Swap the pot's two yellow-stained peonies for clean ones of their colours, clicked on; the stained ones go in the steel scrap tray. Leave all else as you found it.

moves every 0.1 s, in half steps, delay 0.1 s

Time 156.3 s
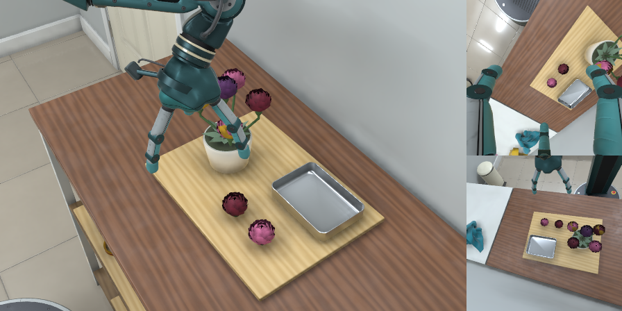C543 R478649420500600500576500565148t500416653i573542653m427542653e429572430

hold
B505500500
B518500500
B530500500
B534500500
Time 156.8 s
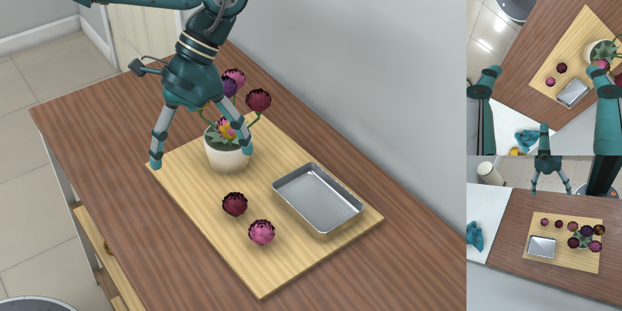C543 R482649423500600501576499565148t500416653i573542653m427542653e434571434

B527500500
B513500500
hold
hold
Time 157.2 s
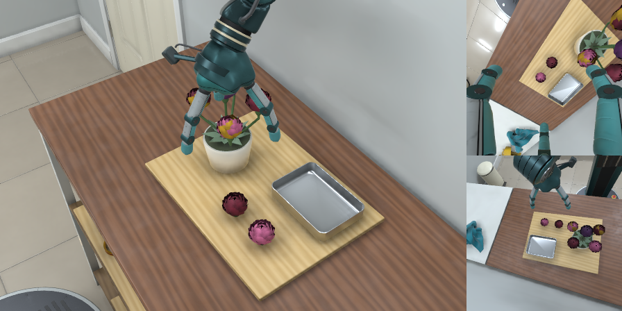C543 R490650430499600499576501565148t500416653i573542653m427542653e439572439

hold
hold
hold
hold
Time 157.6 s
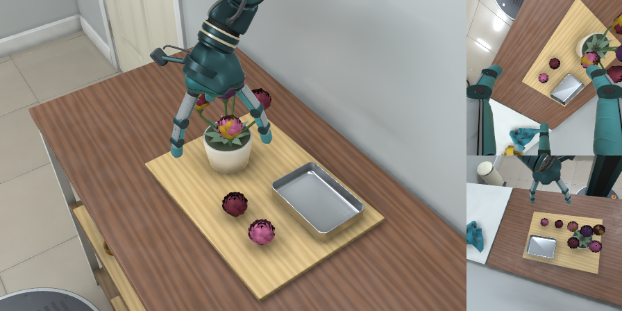C543 R488649428500600500576500564148t500416653i573542653m427542653e439571439

hold
hold
R494496495
R508504499499506492500t500506500i495497500m505497500
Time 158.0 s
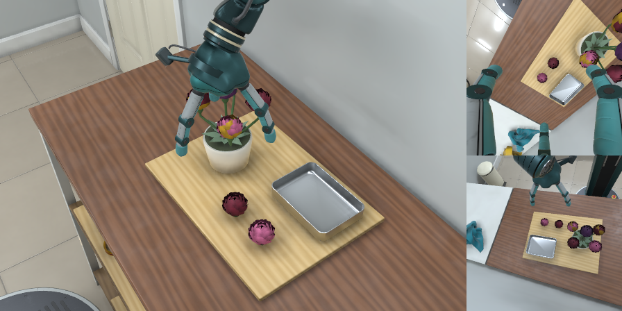C543 R488649428500600500576500565148t500416653i573542653m427542653e439572439

R526512503497514485500t500512500i490494500m510494500
R545516506496524476500i490494500m510494500
R553520502497530469500t500509500i491495500m509495500
R551516498498532467500t500506500i491495500m509495500e487558497
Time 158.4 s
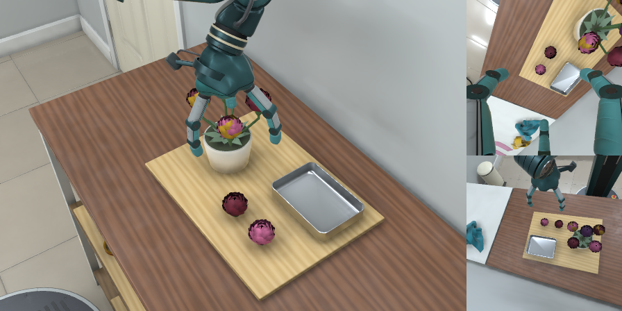C543 R497653429516599496585488552126t500428653i562536653m438536653e439576439

R543510494500530469500t500505500i491495500m509495500
R539510496501530470500t500505500i491495500m509495500
R545508498503536468500t500507500i491495500m509495500
R548508498504542464500t500508500i490495500m510495500
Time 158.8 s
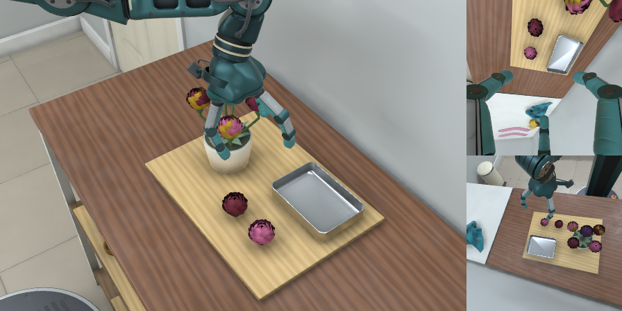C543 R507655428537592490590467529106t500435653i551530653m449530653e436586438

R547504497505546463500t500508500i490494500m510494500
R539504493508548465500t500508500i490494500m510494500
R534500494511548465500t500508500i490494500m510494500
R526498493514548467500t500508500i496497500m504497500
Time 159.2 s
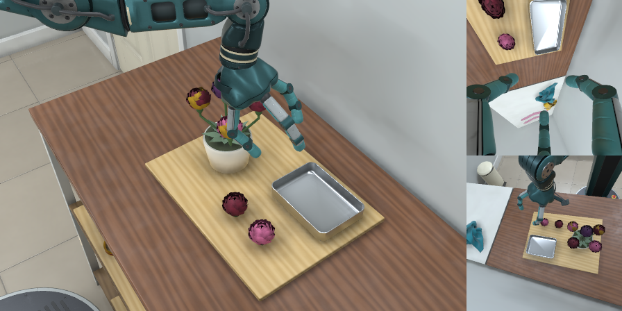C543 R516655427554581478582443495081t500445653i540523653m460523653e433594438

R518498494515550469500t500508500i495497500m505497500
R514498493517550470500t500511500
R507498498520548472500t500504499i493496498m507496498
R501496498523548475500t500515496i480488493m520488493
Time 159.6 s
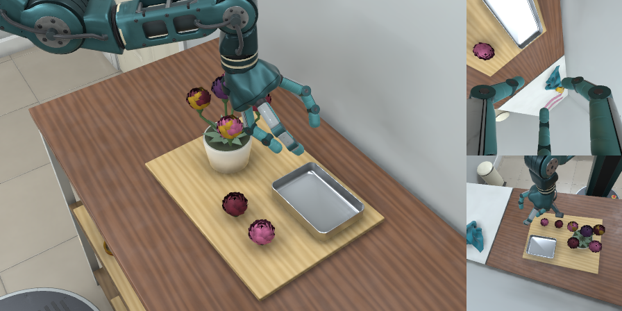C543 R520654425561572466560431460066t500456653i535520653m465520653e429603437

R496498499525550476500t500503500i500500499m500500499
R492500501526550478500t500509499i494497499m506497499
R485500506531548479500t500497502i511506503m489506503
R482500509532546480500
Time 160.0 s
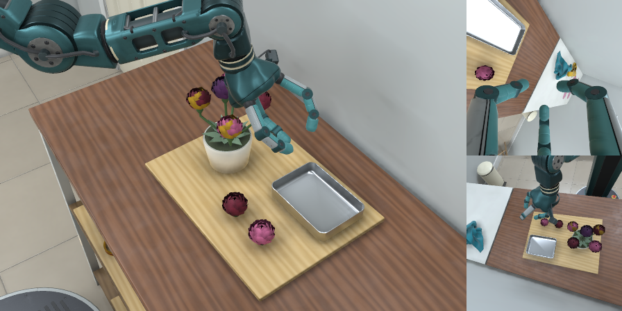C543 R518654425558570458527435429051t500464652i528516651m472516651e424612437

R478500511535546482500
R475500515537544486500
R471500520539542488500
R470500524541542487500
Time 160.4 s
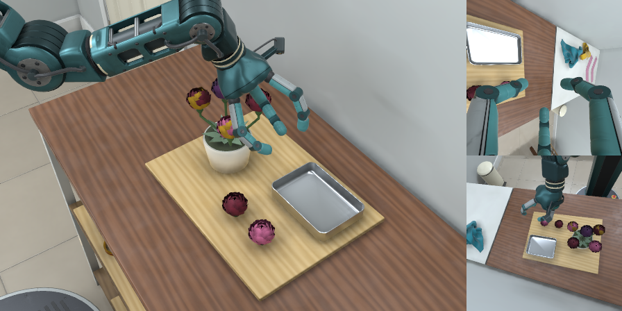C543 R512654429552575460494456410063t500460653i535520652m465520652e417620437

R467500527544540490500
R465498533545538493500
R463496539546536494500
R462492544549534497500
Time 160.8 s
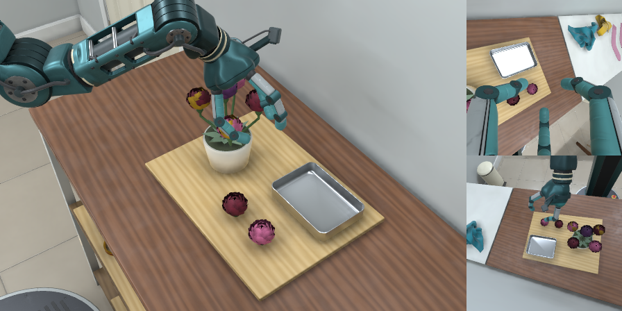C543 R504653436547584472465489407063t500460653i535520652m465520652e410627436

R459488547552532496500
R457484550554528498500
R454480553554526500500
R453474554554522503500
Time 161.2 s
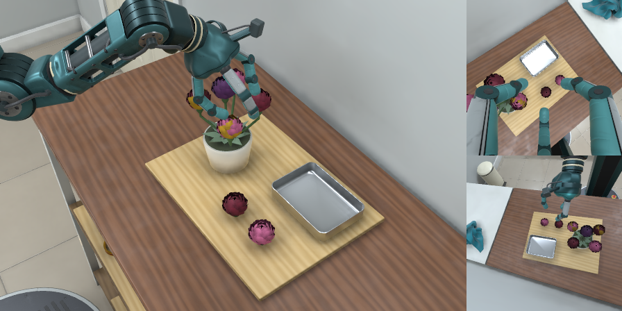C543 R495650448544590498445525420064t500460653i535520652m465520652e401633436

R453472554551518503500
R457472550546514504500
R467478537536510504500
R478484526523506503500
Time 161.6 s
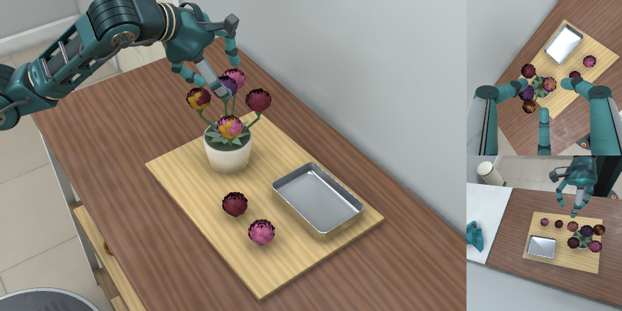C543 R486644459543587523436547439064t500460653i535520652m465520652e394638436

R489492514512502502500
hold
hold
R501500498
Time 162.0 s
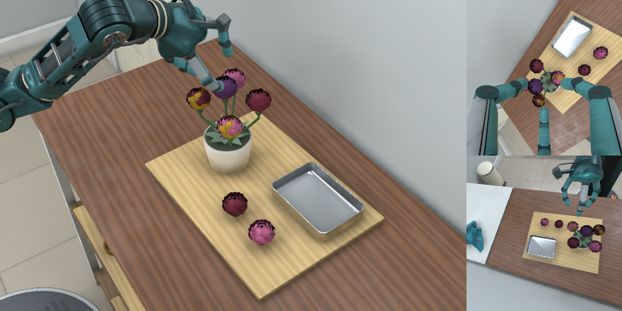C543 R484643461543586527435550442064t500460653i535520652m465520652e393638436

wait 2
R500504500
R500516500e500516500
R500534500e500534500
R500548500e497544500
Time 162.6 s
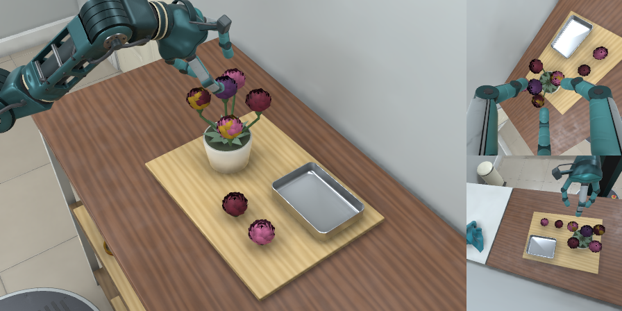C543 R484646461543586527435550442064t500460653i535520652m465520652e393642436

R500550500e494544501
R500544500e497542500
R500540500e500540500
R500536500e502540501
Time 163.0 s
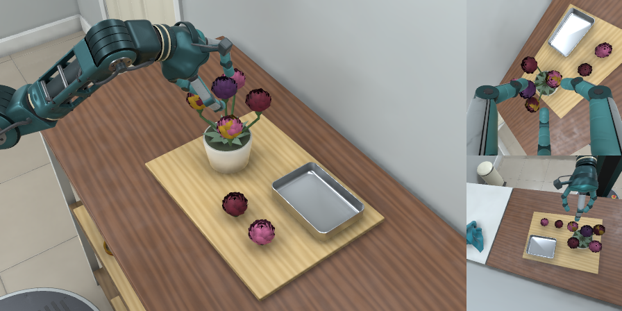C543 R484656461543586527435550442064t500460653i535520652m465520652e392651436

R500526500e507536501
hold
hold
hold
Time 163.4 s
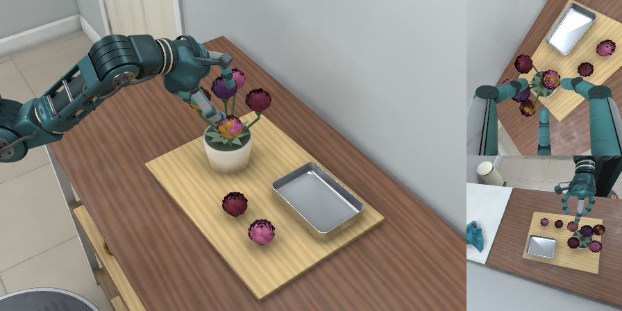C543 R485660461543586527436550442064t500460653i535520652m465520652e393655436

hold
hold
R502516501
R507534501
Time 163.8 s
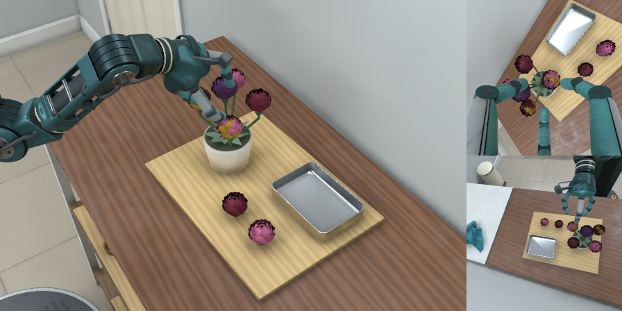C543 R484661460543586527436550442064t500460653i535520652m465520652e393656436

R512552502
R514562501500502500500
R516560506
R515548507
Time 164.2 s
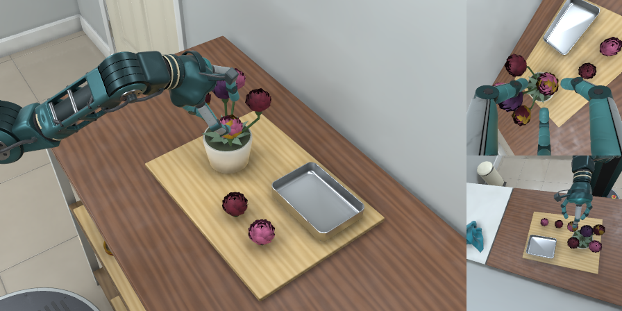C543 R487672461542587526435549443064t500460653i535520652m465520652e390657437

R512534507500500500500
R509522505
R506510502
hold
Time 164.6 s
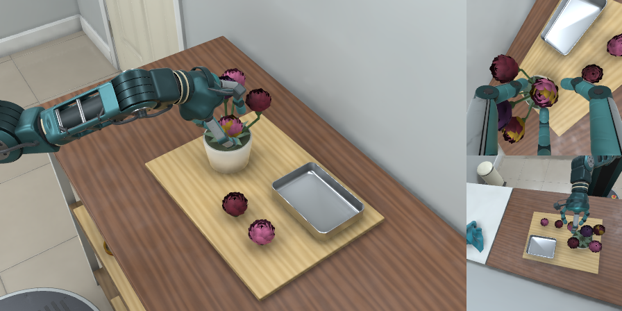C543 R490679462542587526435549443064t500460653i535520652m465520652e390657437

hold
Rt500503500i498499501m502499501
Rt500505500i496498501m504498501
Rt500505500i496498500m504498500
Rt500505500i495497500m505497500
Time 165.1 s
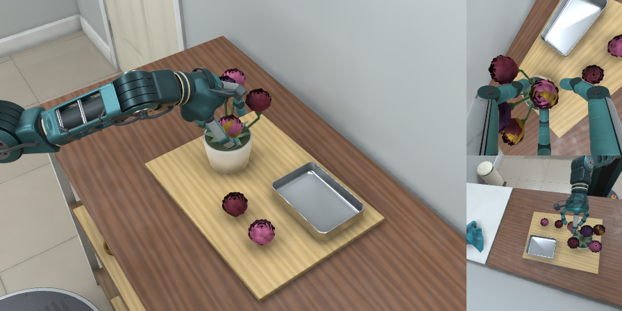C543 R490679462543587526435550443057t500464653i532519653m468519653e390657437

Rt500505500i495497500m505497500
Rt500505500i495497500m505497500
Rt500501500i495497500m505497500
Ri495497500m505497500
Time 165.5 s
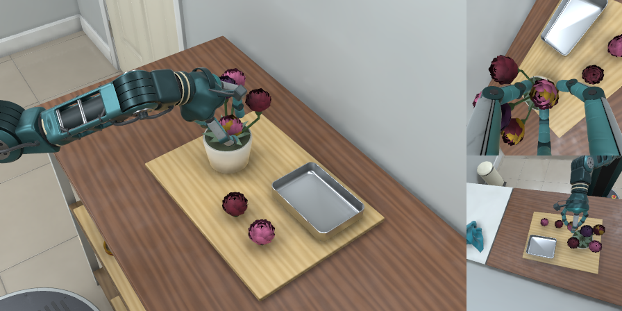C543 R490679462543587526435550443047t500467653i527516653m473516653e390657437

Rt500505498i496497498m504497498
Rt500513495i487492494m513492494
Rt500520492i478487489m522487489
Rt500522492i476486488m524486488
hold
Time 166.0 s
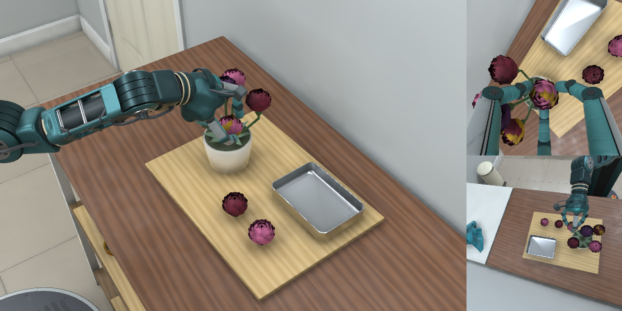C543 R490679462542587526435549442043t500469652i525515652m475515652e390657437

hold
R500484500
R504468498m523486488
R522458489498504499500
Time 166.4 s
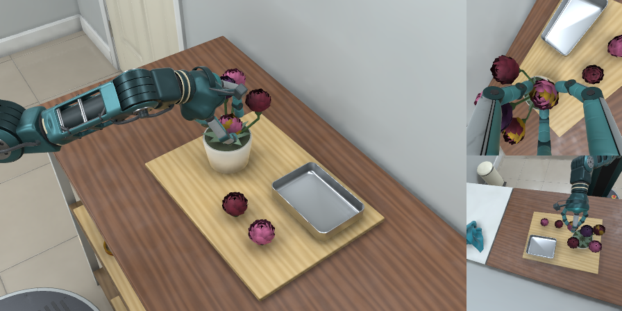C543 R490676462543587526435550443043t500469652i525515652m475515652e392656437

R541462479498508499500
R566472466497510497500
R586484455497514495500
R595490451495516493500
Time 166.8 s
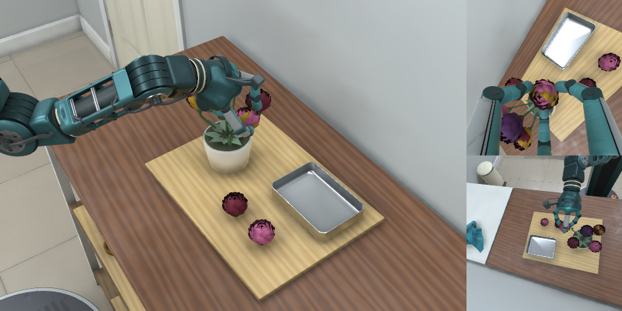C543 R504670455546586521432550447043t500469652i525515652m475515652e402650435

R596492452495518493500
R593492452494518492500
R593492452494518492500
R589492454495516493500
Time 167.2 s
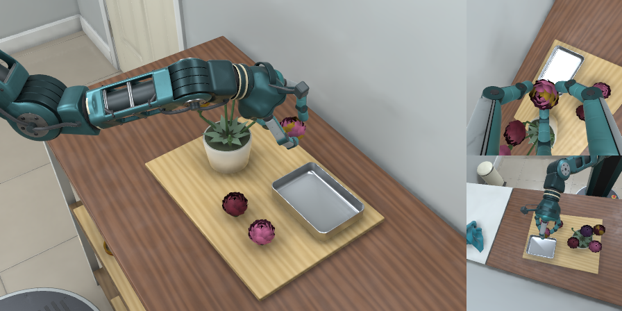C543 R524668445552585512427551454043t500469652i525515652m475515652e416638433

R580492459497512495500
R559494469495508496500
R538496479497506497500
R518498491
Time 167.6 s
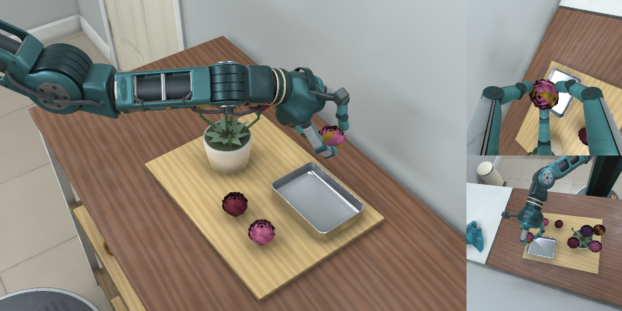C543 R538667438554584507426552458043t500470652i525515652m475515652e428623431

hold
Ri477485488m523485488
hold
R502500501i477485488m523485488
R507500501i477485488m523485488
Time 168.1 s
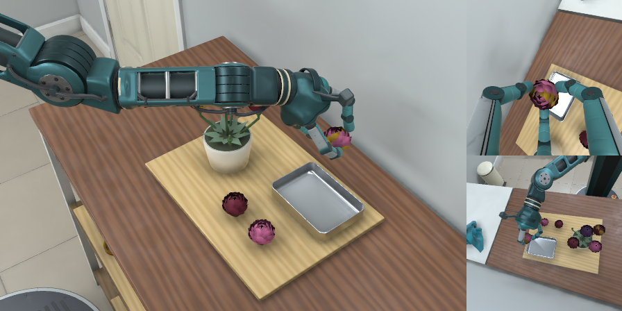C543 R539667437555583506426552458043t500469652i525515652m475515652e428621431

R510500500i477485488m523485488
Ri477485488m523485488
Ri477485488m523485488
R500498500i477485488m523485488
